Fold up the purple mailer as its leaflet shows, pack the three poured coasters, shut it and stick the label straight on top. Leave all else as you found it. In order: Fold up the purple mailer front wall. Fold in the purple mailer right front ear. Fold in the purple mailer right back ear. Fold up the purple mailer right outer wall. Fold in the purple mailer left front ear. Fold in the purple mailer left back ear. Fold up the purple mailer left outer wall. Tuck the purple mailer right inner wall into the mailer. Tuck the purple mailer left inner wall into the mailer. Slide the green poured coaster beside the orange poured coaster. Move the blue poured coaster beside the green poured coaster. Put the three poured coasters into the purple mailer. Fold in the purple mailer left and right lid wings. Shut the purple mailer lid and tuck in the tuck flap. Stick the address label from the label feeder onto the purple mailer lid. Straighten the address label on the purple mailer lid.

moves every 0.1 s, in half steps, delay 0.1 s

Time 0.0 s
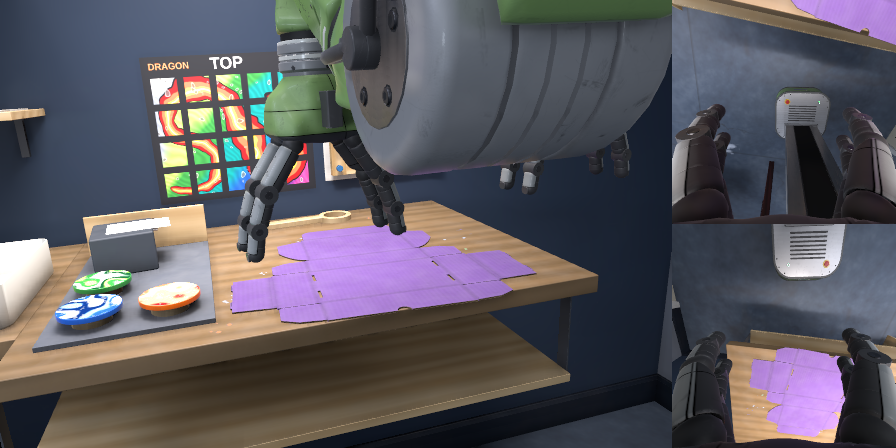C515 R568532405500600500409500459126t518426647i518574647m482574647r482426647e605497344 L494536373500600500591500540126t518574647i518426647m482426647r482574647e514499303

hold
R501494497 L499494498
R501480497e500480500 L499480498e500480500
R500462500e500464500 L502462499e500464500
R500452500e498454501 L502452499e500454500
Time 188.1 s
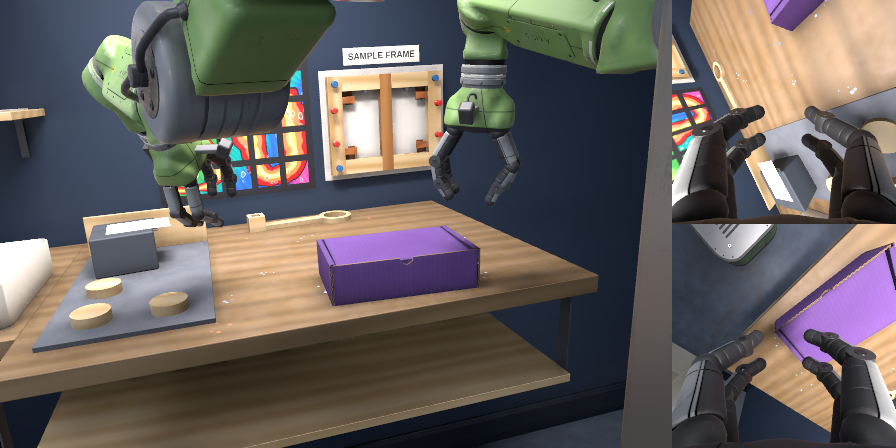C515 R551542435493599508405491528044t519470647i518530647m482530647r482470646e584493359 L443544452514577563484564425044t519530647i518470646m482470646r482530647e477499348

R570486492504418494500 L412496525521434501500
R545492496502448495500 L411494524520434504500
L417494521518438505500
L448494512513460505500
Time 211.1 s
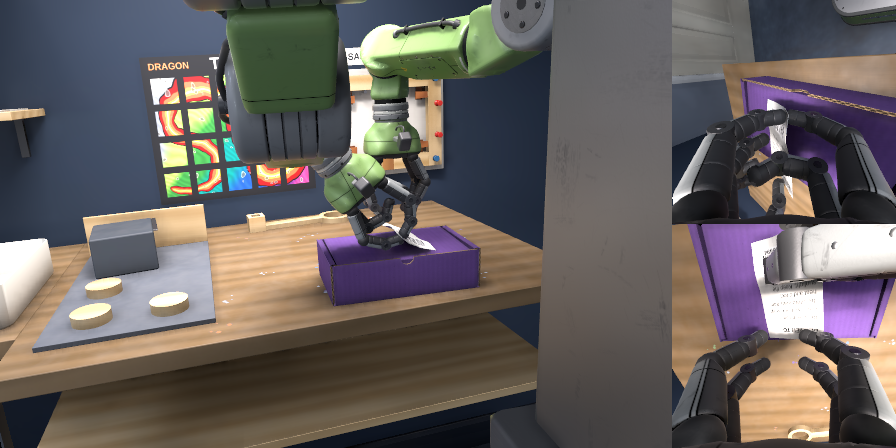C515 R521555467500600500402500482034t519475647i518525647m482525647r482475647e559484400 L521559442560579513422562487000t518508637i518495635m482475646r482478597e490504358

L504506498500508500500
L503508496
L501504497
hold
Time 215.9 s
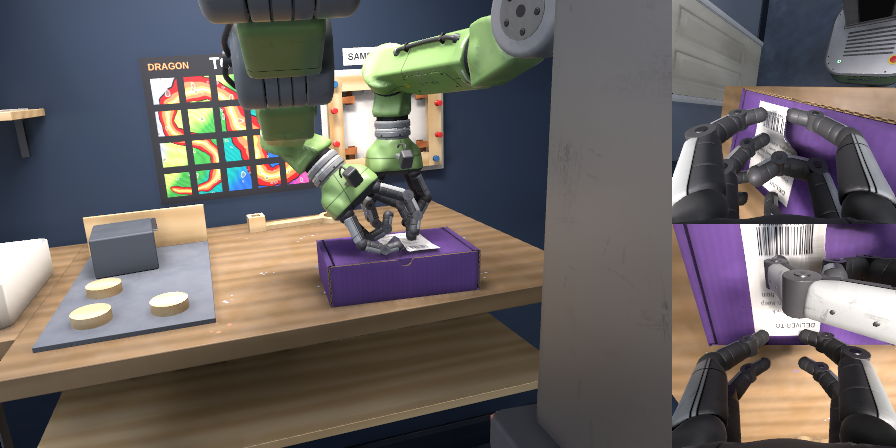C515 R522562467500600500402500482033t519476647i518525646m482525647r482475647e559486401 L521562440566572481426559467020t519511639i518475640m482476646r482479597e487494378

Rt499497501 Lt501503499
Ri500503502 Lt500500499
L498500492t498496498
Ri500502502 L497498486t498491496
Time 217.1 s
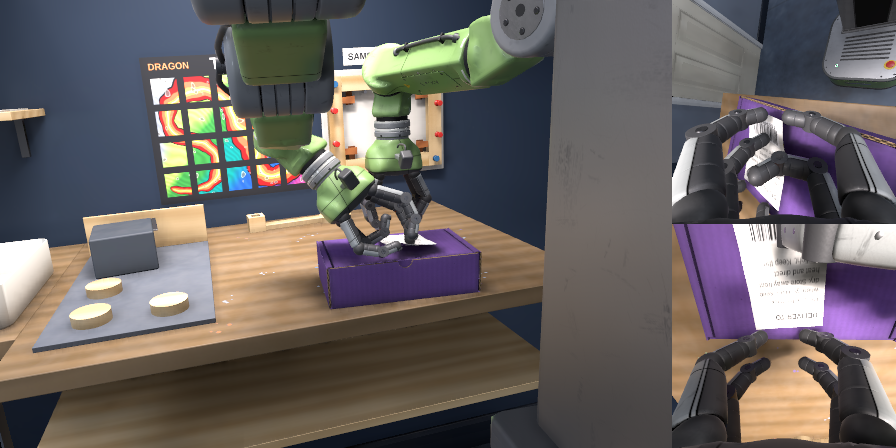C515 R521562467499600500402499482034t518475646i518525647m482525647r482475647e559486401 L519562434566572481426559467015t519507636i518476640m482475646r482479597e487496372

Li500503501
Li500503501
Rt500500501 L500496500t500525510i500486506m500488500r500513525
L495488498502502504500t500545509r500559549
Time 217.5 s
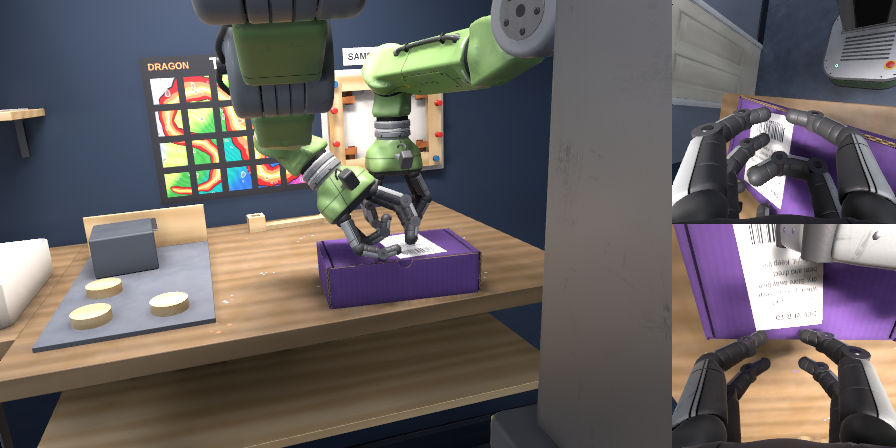C515 R521562467499600500402499482034t518475646i518525646m482525647r482475647e559486401 L519562434566572481426559467020t519513640i518477643m482474647r482479602e487496372

L488478495504502507500t500538507
L486474494505502511500t500525501r500548525
Ri500501501 L484476495503502510500t499511499
L484476495503502510500t500504499i500499500
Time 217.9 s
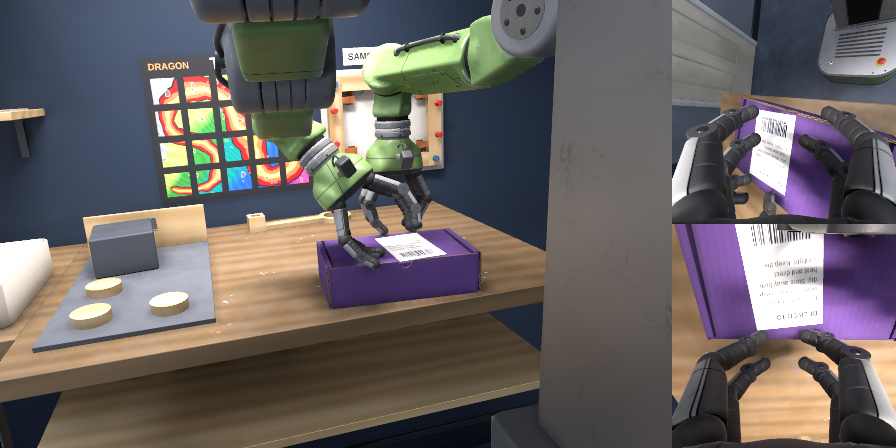C515 R522562467499600500402499482034t518476647i518526647m482525647r482475647e559486401 L516557433561577482422555470072t519552647i518464647m482464646r482533646e488494369

L482474495505502511500t500496500
Ri500500501 L480480496505504511500t500489500
L476486496506504513500t500484500
L472496498506502513500t500494500i500508499m500507499r500492499
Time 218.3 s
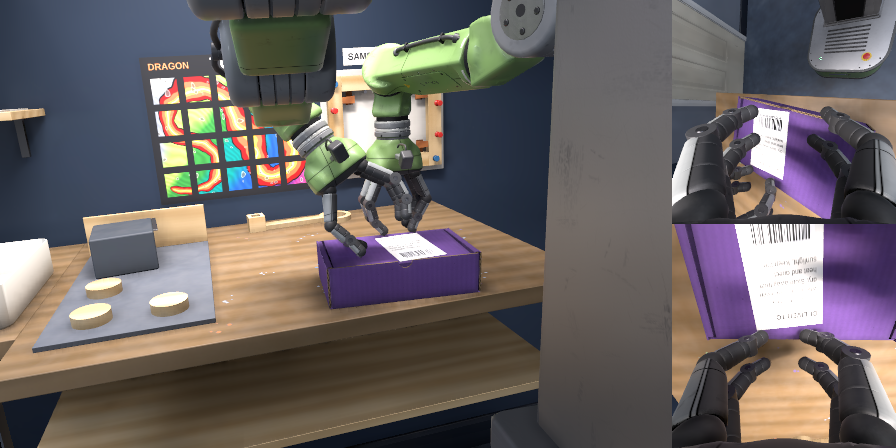C515 R522562467500600500402500482034t518475647i518525647m482525647r482475647e559486401 L512553432554582484417550474064t519543647i518463647m482464646r482537646e488493366

L472502498508502512500i500499500m500499500r500500501
Ri500500501 L472506498508502512500t500497500i500499500r500501500
R504508496 L471506501508502512500
R505490493 L471508501508502512500i500498500r500502500
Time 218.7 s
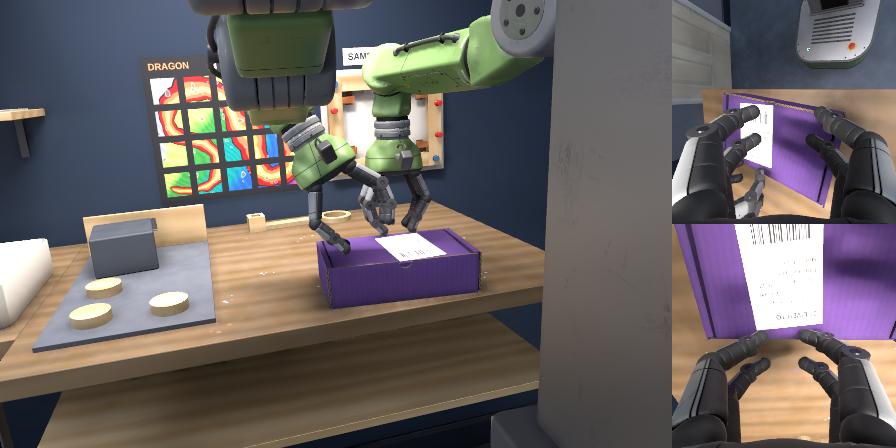C515 R522562467500600500402500482034t518475647i518525647m482525647r482475647e559486401 L505554432547587488413544477058t519539647i518464647m482463646r482536646e487494363

R507470488 L473508500508502512500
R509460478i500499500e513510476 L474506497508500512500
R515466463501500502500t500501499i500499499e519520466 L475506494511500513500
R521482452500502504500 L473506495511502513500
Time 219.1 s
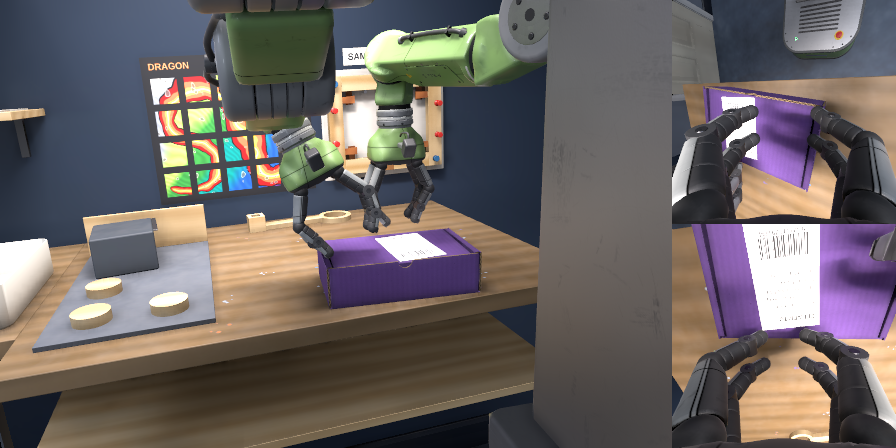C515 R523556463499600500402499482034t518475647i518525647m482525647r482475647e562489395 L499556433539592494409537481058t519537647i518463647m482463646r482537647e487496360

R522492449498502505500 L473506495508502512500
R524498450497502504500 L472508498508502512500
R524498453497502504500 L473510500508502512500
R523500451498502505500 L475512499508502512500
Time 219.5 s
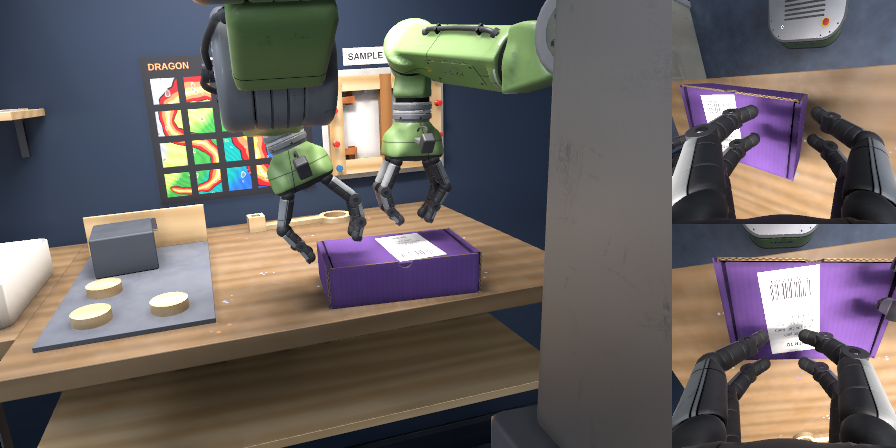C515 R528554452496600500401496484033t518476646i518524647m482525647r482475647e569493385 L492558432531595499406531484058t519537647i518463647m482463646r482537647e487498357

R523500451498502505500 L477514498508500512500
R524498448498502505500 L480520496507500510500
R523498451 L485524496505500506500
R515500468499502503500 L492528497
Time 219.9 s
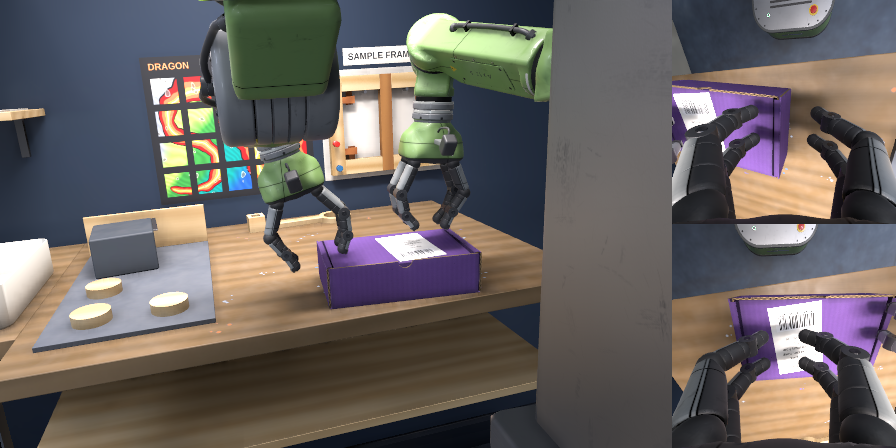C515 R533554442492600500401492485033t518476646i518524647m482525647r482475647e575497374 L488562432525597503404525486058t519537647i518463647m482463646r482537647e487501355

L496528500501500502500
L497530499
L499532498501500502500
L503532496m500502501
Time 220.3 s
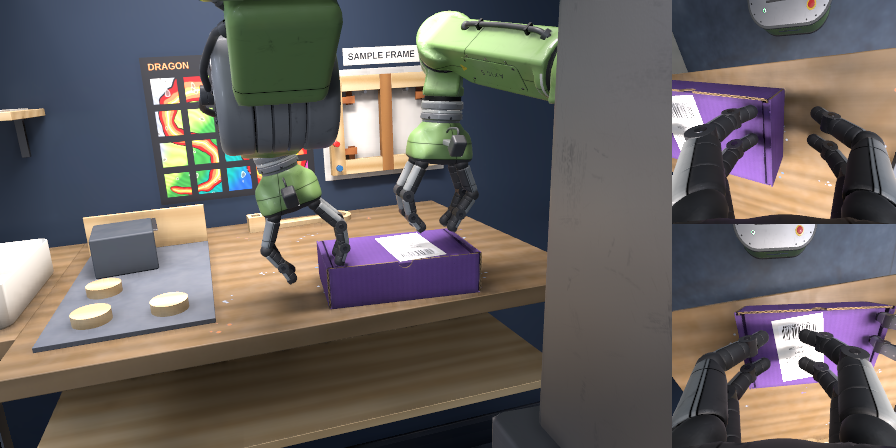C515 R533554440491600499401491486033t518476646i518524647m482525647r482475647e575497373 L487566432526597505404526487060t519537647i518461646m482460645r482537647e487502355

Lm500504502
Li500503502m500505502
hold
Lm500506503
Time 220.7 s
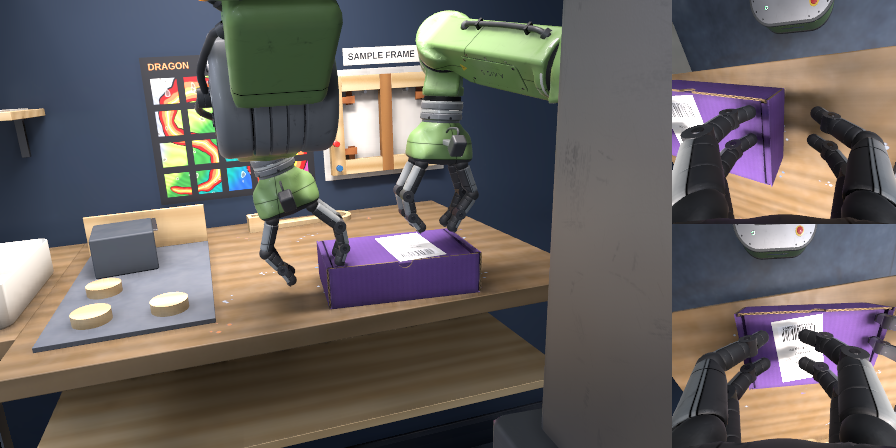C515 R533554440491600499401491486033t518476646i518524647m482525647r482475647e575497374 L487566432527596506405528488060t519537647i518461645m482460645r482537647e487503355

Li500504502m500506503
R501502506 Lm500507503
R500504509 Li500504502
R500504509 Lm500507502
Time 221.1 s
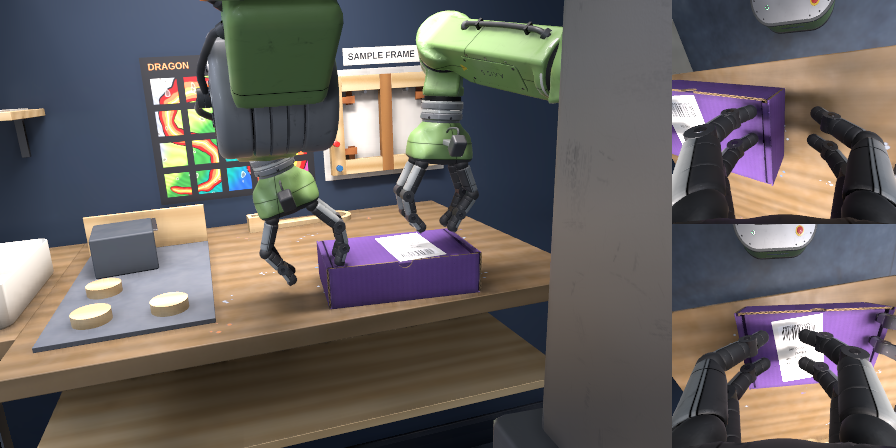C515 R533554441491600499401491486033t518476646i518524647m482525647r482475647e575497374 L487565432528596506405528488059t519537647i518462646m482461646r482537647e487503354

R501504506 Lm500507502
Li500504501
Lm500508501
hold
L503522496
L503512496m500508501
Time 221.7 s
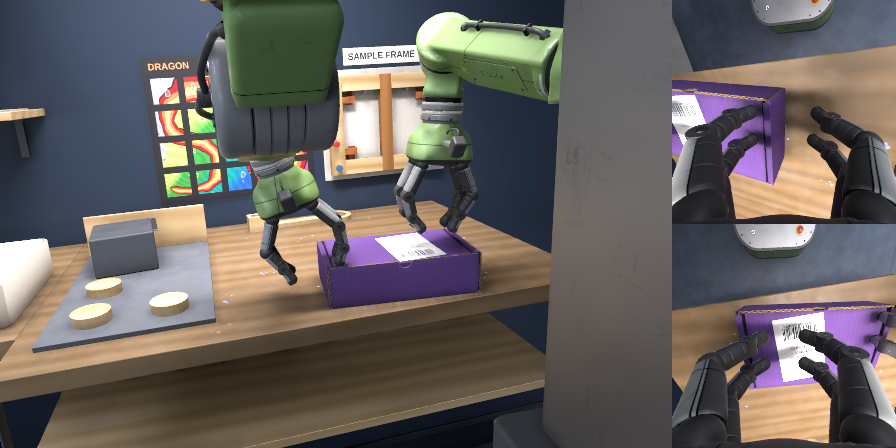C515 R534555441491600499401491486033t518476646i518524647m482525647r482475647e575497374 L487565432528596506405528488058t519537647i518463647m482462647r482537647e487503355

hold
L503512496m500508501
Lm500508501
hold
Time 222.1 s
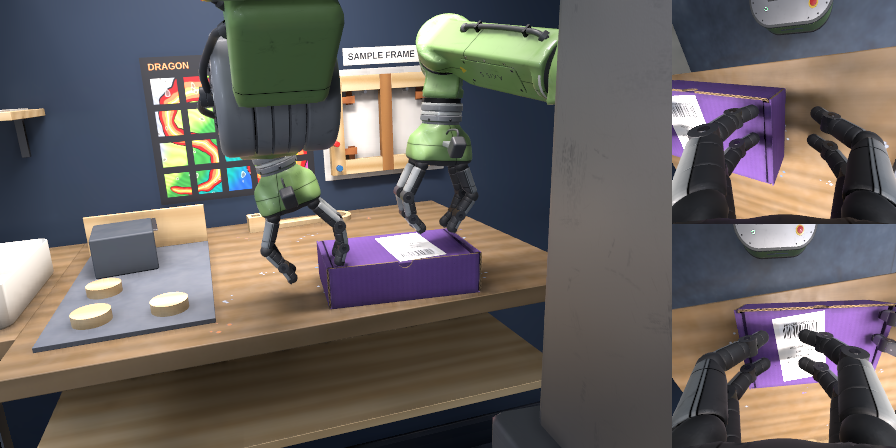C515 R534555441491600499401491486033t518476646i518524647m482525647r482475647e575497374 L487565433526596505404527487057t519537647i518464648m482462647r482537647e487502354

Lm500508500
Rt500494503i500506502m500505502r500494502 Li500502499
Rt500479505i500521504m500521504r500479504
Rt500464503i500538502m500538502r500462502
Rt500458498i500542498m500542498r500458498
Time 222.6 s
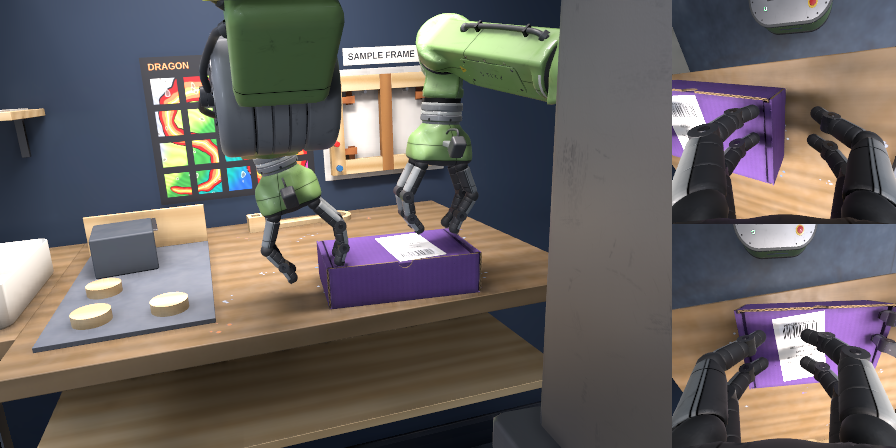C515 R534555441491600499401491486057t518463650i518536650m482536650r482464650e575497374 L487565433526596505404526487056t519537647i518465647m482462647r482537647e487502354

Rt500471496i500532496m500531496r500469496 Lm500508500
Rt500483496 Li500500499
hold
Li500499500m500509500
